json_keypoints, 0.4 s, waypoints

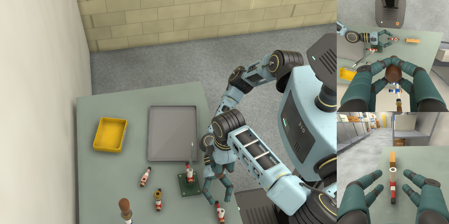R 339 46 74, 0 94 -34, 100 0 0, 43, tips 18 -29 131, 19 29 131, -19 29 131, -19 -29 131. L 379 73 395, 0 0 -100, -7 100 0, 0, tips 21 3 127, 19 -8 130, -19 -5 128, -19 6 129. Base. Camera 615 596 1403, -9 -60 -80, -99 17 -1
{"right": {"points": [339.0, -67.0, 114.0, 307.7, 46.1, 73.7, 370.4, 45.9, 73.4], "thumb": [18.2, -29.5, 131.3], "index": [18.6, 29.4, 131.4], "middle": [-18.6, 28.7, 131.0], "ring": [-18.6, -29.0, 131.4]}, "left": {"points": [378.4, 73.6, 515.4, 378.1, 83.0, 395.4, 379.5, 63.1, 395.5], "thumb": [21.2, 2.7, 127.0], "index": [18.6, -8.4, 129.7], "middle": [-18.6, -4.6, 128.5], "ring": [-18.6, 5.9, 129.3]}, "base": [0.0, 0.0, 0.000]}

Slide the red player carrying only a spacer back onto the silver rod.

{"right": {"points": [339.7, -35.3, 72.4, 306.9, 77.1, 31.2, 370.2, 77.8, 31.3], "index": [18.6, 30.0, 131.2], "middle": [-18.6, 28.8, 131.0], "ring": [-18.6, -29.9, 131.3]}, "left": {"thumb": [18.1, -18.9, 112.4], "index": [18.6, 30.5, 96.9], "middle": [-18.6, 30.6, 97.7], "ring": [-18.6, -30.8, 97.6]}, "base": [0.0, 0.1, 0.000]}
